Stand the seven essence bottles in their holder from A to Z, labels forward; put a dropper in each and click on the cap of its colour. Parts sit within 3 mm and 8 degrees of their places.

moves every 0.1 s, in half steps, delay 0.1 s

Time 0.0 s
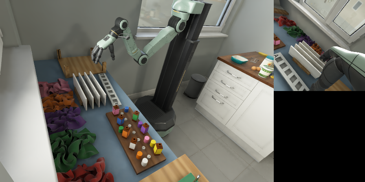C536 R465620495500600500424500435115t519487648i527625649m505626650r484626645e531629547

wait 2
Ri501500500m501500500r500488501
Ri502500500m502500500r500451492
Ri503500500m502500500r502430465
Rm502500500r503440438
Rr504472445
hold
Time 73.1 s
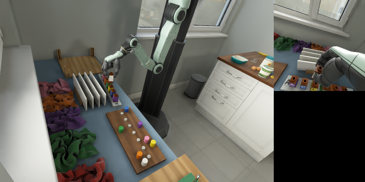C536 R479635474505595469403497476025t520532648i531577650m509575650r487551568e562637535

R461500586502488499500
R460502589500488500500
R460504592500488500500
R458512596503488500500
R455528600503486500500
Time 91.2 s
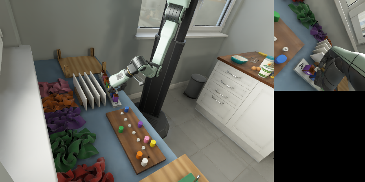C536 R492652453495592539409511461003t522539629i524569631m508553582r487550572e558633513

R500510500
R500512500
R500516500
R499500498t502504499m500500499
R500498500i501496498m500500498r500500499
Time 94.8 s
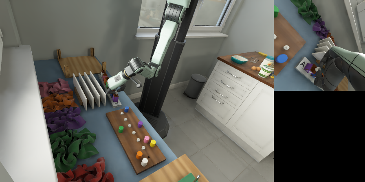C536 R492654453503589545408520466004t521539628i524570631m508553581r487550572e555631508

hold
Rm500500498
hold
hold
R500488500t500503499i500497499
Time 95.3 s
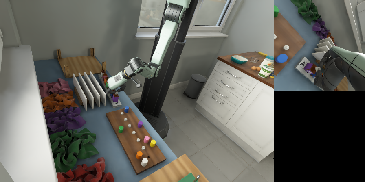C536 R492653453503589546408520466003t522539629i525570631m508553579r487550571e554631508

R501478502t501503499m500500502r500499501
R500482500
Rm500500502
hold
hold
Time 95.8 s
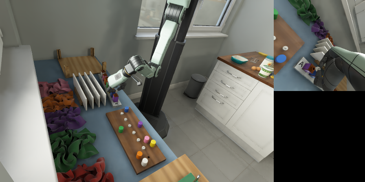C536 R492650453503589546408520466003t523539629i524570631m508553581r487550572e554630507

R500500500502502496500
R500500500503504490500
R499502498503506490500
R499504498503506490500
R499504498501502492500
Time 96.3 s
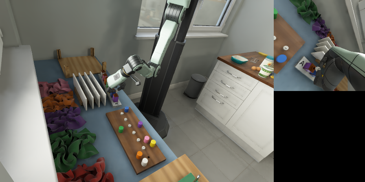C536 R492650453508588547408525469003t523539629i524570631m508553581r487550572e552629505

hold
hold
R500500500
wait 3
R500502500
R500502500502502499500
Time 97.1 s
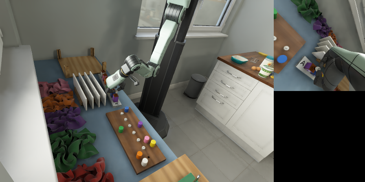C536 R492651452512587548409529470003t523539629i524570631m508553581r487550572e551629504

hold
R497500500500500500500
hold
hold
hold
R502504499
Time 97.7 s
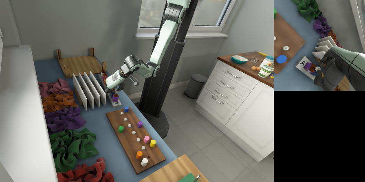C536 R492651452513587548409529471003t523539629i524570631m508553581r487550572e550628504

R502506499
R501506502
R500506500
R500506500
R500506500
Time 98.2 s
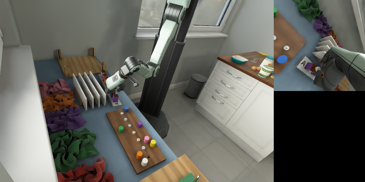C536 R492653452513587548409530471003t523539629i524570631m508553581r487550572e551629504

R500506500
R500506500
Rt500503499i501497498m500500501r500500501
R500506500i501496498
Rt500504499m500500499r500501500
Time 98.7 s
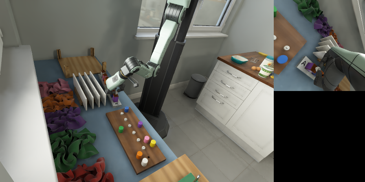C536 R492654452513587548409529471003t522538629i525569630m508553582r487549572e551629504

Rm500500498r500501498
R498500501t501505499m500501497r500501497
R498502501t501506498i500496498m500501497r500501497
R500504500m500501497r499501497
R500506500
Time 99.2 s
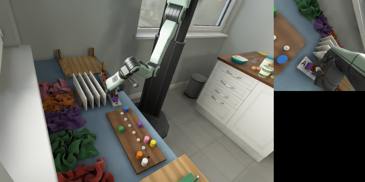C536 R492654452513587548409529471004t521538629i524568630m508554578r487551569e551629504

R500506500
R500506500
R500504500
R501502502
R503504500
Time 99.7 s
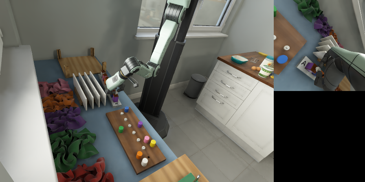C536 R492654453513587548409529471004t521538629i525568630m508554577r486552568e551629505

hold
R500506500
hold
hold
R503504498
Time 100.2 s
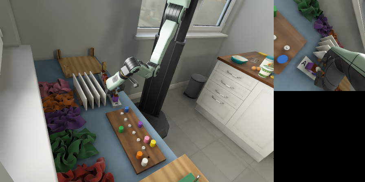C536 R492654453513587548409529471004t521538629i525568630m508554577r486552568e551629505

R502504499
Rt503506498i501497499m500500499
R498506501
hold
R500508500
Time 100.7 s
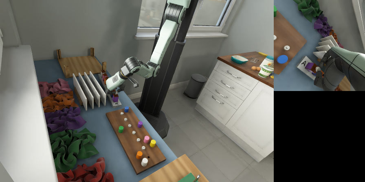C536 R492654453513587548409529471004t521538629i525568629m508554576r486552568e551629505

R500506497
R499504496
R497504500
hold
R501506502
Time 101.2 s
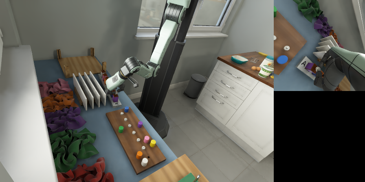C536 R492654452513587548409529471004t522538629i525568629m508554576r486552568e551629504

hold
R500506500i500498500
R496504498
R499502498
R501504502
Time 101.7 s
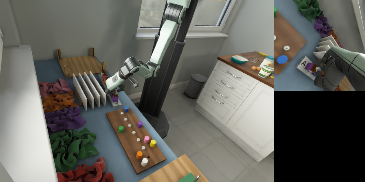C536 R492654452513587548409529471004t522538629i525568630m508554576r486552568e551629504

R501506502
hold
R500508500
hold
R497504500
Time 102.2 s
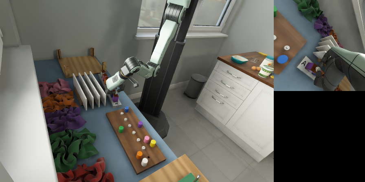C536 R492654453512587548409529471004t522538629i525568630m508554576r486552568e551629505

R498502501
R501504502
R501506502
hold
R500508500
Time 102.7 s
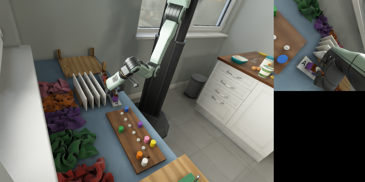C536 R492654453512587548409529471004t522538629i525568630m508554576r486552568e551629505

R498508501t502507497i500498500
R498504501
R501504502
hold
R502506499
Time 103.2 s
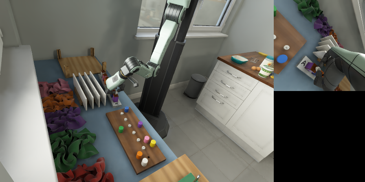C536 R492654453513587548409529471004t522538629i525568630m508554576r486552568e551629505

R500508500
R500508500
R501506502
R502504499
hold
